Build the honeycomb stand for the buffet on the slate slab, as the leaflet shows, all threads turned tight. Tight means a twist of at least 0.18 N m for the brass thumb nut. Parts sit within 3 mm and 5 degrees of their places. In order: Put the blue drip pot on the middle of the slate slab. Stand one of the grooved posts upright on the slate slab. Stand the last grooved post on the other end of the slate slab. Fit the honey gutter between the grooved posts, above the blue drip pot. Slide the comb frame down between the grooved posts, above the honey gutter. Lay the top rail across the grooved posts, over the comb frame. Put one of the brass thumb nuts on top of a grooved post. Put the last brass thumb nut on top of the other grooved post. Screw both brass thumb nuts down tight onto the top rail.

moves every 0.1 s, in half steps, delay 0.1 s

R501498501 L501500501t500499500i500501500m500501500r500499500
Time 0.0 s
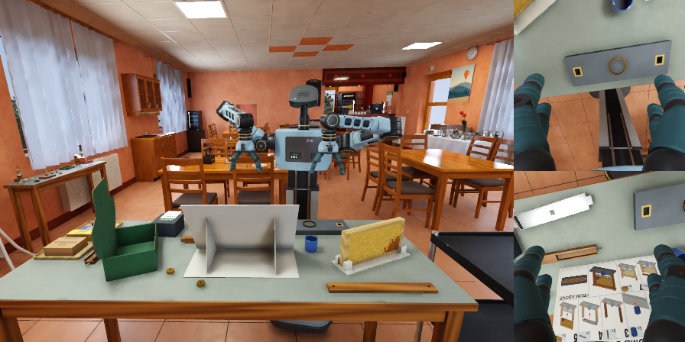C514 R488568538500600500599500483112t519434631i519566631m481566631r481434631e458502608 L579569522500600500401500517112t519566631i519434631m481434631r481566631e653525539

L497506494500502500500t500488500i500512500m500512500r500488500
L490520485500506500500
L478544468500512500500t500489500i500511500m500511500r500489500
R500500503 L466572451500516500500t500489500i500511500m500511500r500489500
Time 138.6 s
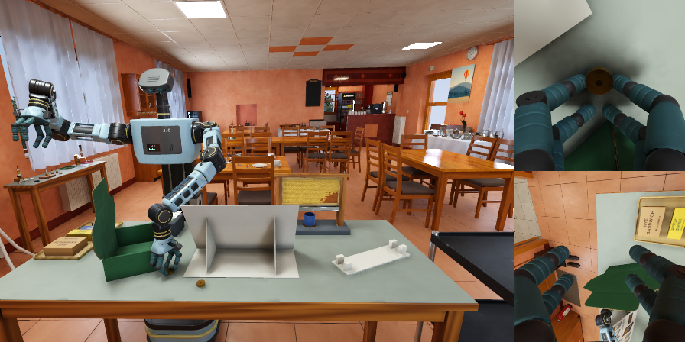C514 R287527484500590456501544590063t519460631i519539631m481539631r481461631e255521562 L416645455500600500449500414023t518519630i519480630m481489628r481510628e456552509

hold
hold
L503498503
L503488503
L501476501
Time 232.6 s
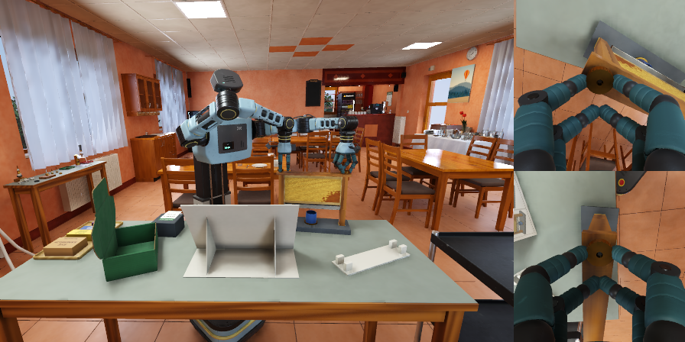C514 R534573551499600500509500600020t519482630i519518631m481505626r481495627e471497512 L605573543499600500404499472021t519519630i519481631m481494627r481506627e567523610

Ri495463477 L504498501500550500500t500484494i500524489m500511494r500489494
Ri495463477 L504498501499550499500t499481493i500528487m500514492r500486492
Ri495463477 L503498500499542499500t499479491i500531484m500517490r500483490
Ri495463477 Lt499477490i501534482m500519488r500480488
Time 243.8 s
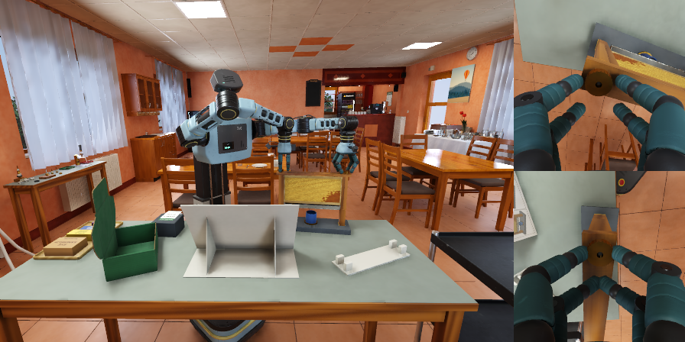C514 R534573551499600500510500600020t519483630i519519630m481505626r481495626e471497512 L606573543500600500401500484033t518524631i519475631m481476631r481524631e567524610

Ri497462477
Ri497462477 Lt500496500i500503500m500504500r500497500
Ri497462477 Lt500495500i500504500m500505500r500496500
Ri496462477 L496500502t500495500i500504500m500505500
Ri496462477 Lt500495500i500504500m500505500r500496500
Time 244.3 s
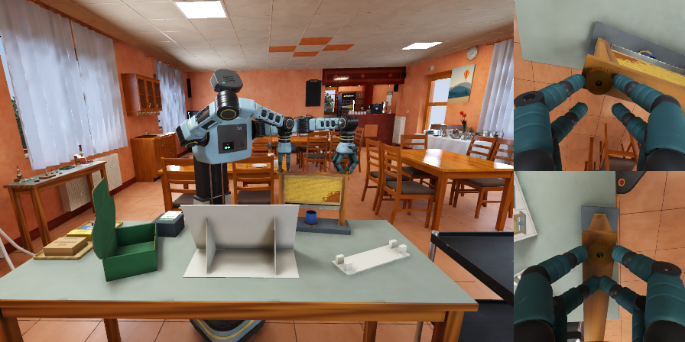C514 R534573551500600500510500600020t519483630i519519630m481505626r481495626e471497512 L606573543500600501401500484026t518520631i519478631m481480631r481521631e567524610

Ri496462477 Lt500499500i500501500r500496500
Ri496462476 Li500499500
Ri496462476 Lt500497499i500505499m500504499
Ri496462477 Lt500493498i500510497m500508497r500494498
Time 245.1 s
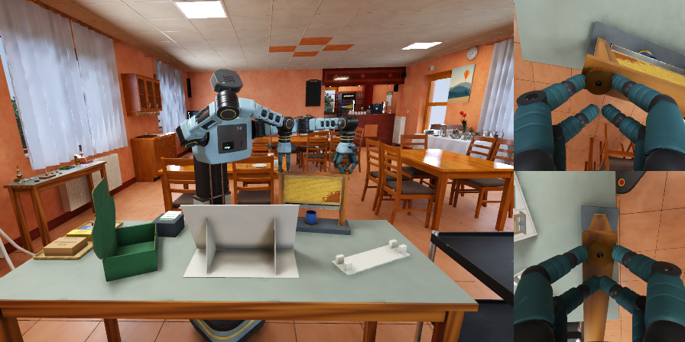C514 R534573551500600500510500600020t519483630i519519630m481505626r481495626e471497512 L606573543500600500401500484022t519518631i519480631m481494627r481510627e567524610

Ri496462476
Ri496462476
Ri496462476
Ri496462476 Lt500486495i500520492m500508496r500492496
Ri496462476 Lt500478490i500531484m500518489r500481489
Ri496462476 L496498502500502500500t500475488i500536480m500522485r500477485
Ri496462476 L496498502500504500500t500474488i500537480m500522486
Ri496462476 L499498501500506500500t500475488
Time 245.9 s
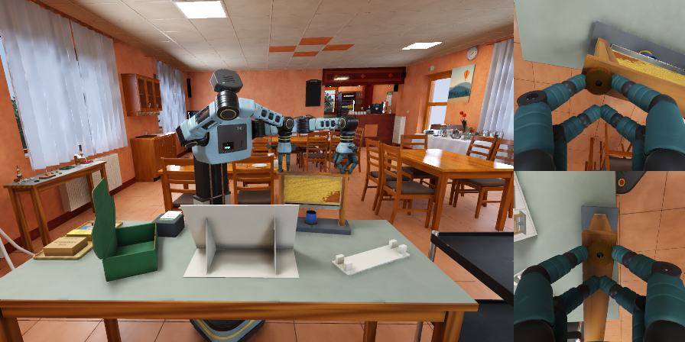C514 R534573551500600500510500600020t519483630i519519630m481505626r481495626e471497512 L606573543500600501401500485020t519517630i519481631m481496626r481506627e567524610

Ri496462476 L499498501500514500500
Ri496462476 L499498501500520500500
Ri496462476 L501498501500526500500
Ri496462476 L501498501500530500500
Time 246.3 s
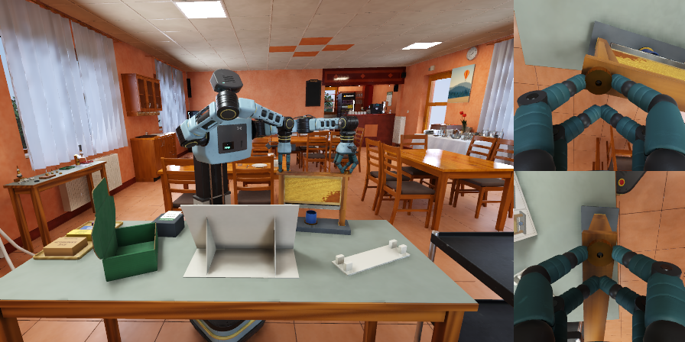C514 R534573551500600500510500600020t519483630i519519630m481505626r481495626e471497512 L606573543500600501400500492020t519517630i519481631m481496626r481506627e567524610

Ri496462476 L501498501500534500500
Ri496462476 L501498501500530500500
Ri496462477 L500498500500520500500
Ri496462477 L497498497
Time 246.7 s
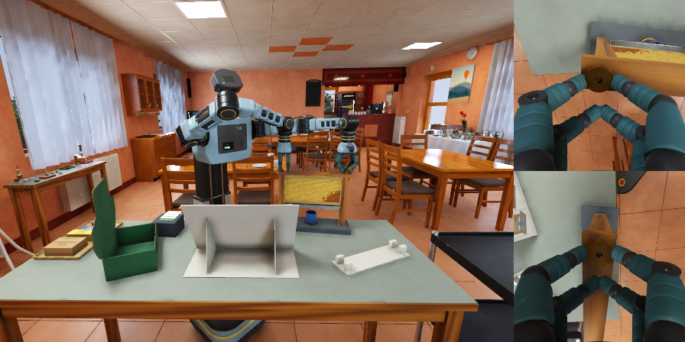C514 R534573551500600500510500600020t519482630i519519630m481505626r481495626e471497512 L607573544500600501400500509020t519517630i519481631m481496626r481506627e567524609

Ri496462477
Ri496463477
Ri496463477
Ri496463477 L496498502500500500500
Ri496463477
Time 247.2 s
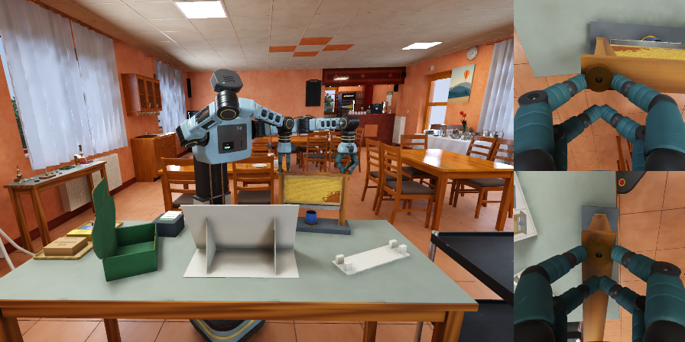C514 R534573551500600500510500600020t519482630i519518630m481505626r481495626e471497512 L607573544500600501401500511020t519517630i519481631m481496626r481506627e567524609

Ri496463477
Ri496463477 L496498499
Ri496463477 L496498502
Ri496463477
Lm500521486r500479486
Rm500479485r500521485 Lm500520486r500480486
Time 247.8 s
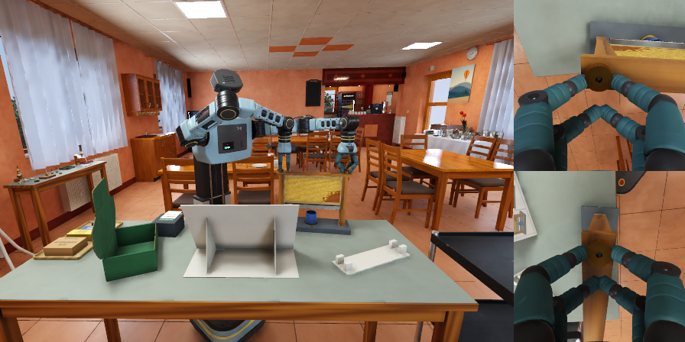C514 R534573551499600500510500600020t519482630i519518630m481505626r481495626e471497512 L607573544500600501401500511019t519517630i519482631m481496626r481506627e567524609

L496498499
Lt500486495i500521491m500510493r500490493
L496498496t500499500i500502500m500498500r500502500
L496498496499502499500t500502500i500498500m500494500r500505500
Rm500478486 Lt500504500i500496500m500492501r500507501
Rr500522486 Lt500507500i500493500m500485502r500513502
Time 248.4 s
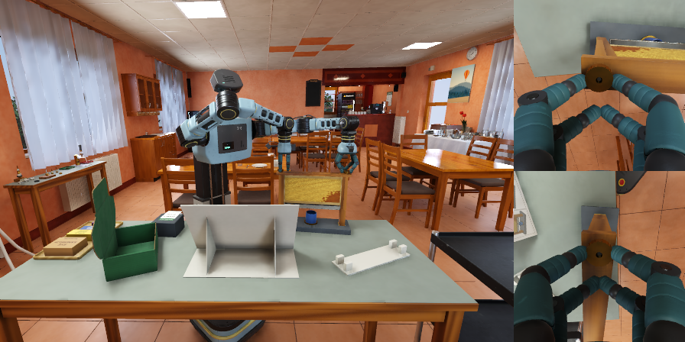C514 R534573551500600500510500600020t519482630i519518630m481505626r481495626e471497512 L607573544500600501401500511023t519519631i519480631m481494626r481509627e567524609

Rr500522485 Lt500507500i500493500m500484504r500514503
Ri496463477m500477485 Li500497500m500486504r500512503
Ri496463477 Lt499503500
Ri496463477 Lt499501500i500501500
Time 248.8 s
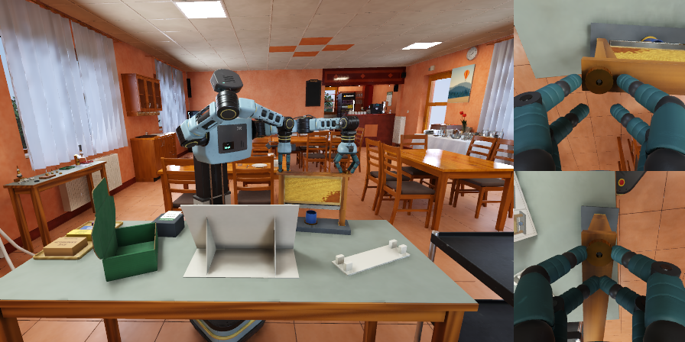C514 R534573551499600500510500600020t519482630i519518630m481505626r481495626e471497512 L607573543500600500401500512037t519526631i519473631m481479629r481522629e567524609

Ri496463477 Lt500499500r500502501
Ri496463477 Lt500498500
Ri496463477 L494496500
Ri496463477 L493496499500486500500
Ri496463477 L489494497500456500500r500499500
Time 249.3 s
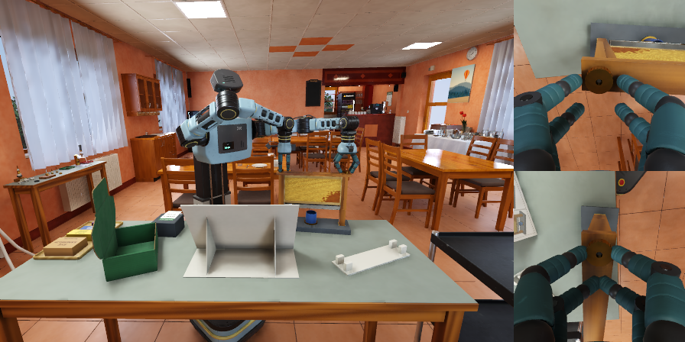C514 R534573551499600500510500600020t519482630i519518630m481505626r481495626e471497512 L607573543500600500401500512035t519526631i519474631m481475631r481526631e567524609

Ri496463477 L484494496499426499500
Ri496463477 L482494496499406499500
Ri496463477 L480496495499400499500
Ri496463477 L480498495500398500500
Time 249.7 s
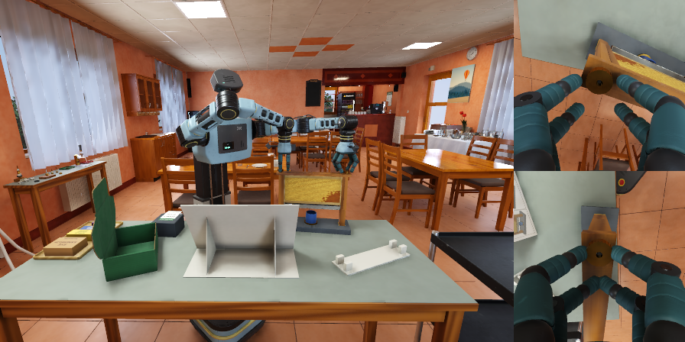C514 R534573551499600500510500600020t519482630i519518630m481505626r481495626e471497512 L605572543501600500406501465035t518526631i519474631m481475631r481526631e567523610

Ri496463477 L480498492500396500500
Ri496463477 L483498489500396500500
Ri496463477 L484498488500396500500
Ri496463477 L487498485500396500500
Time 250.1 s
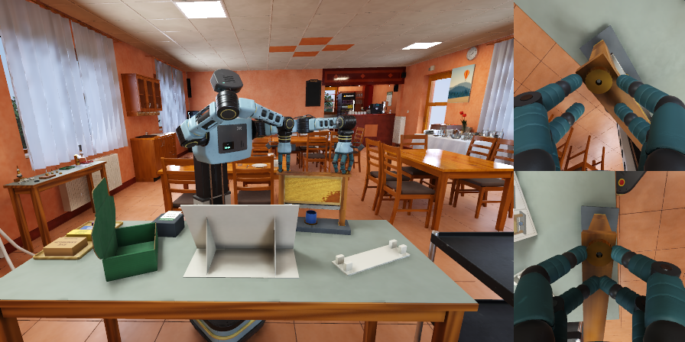C514 R534573551499600500510500600020t519482630i519518630m481505626r481495626e471497512 L603572541500600500436500423035t518526631i519474631m481475631r481526631e567524610

Ri496463477 L490498485500396500500
Ri496463477 L493498485500396500500
Ri496463477 L494498486501412499500
Ri496463477 L494498492501442499500
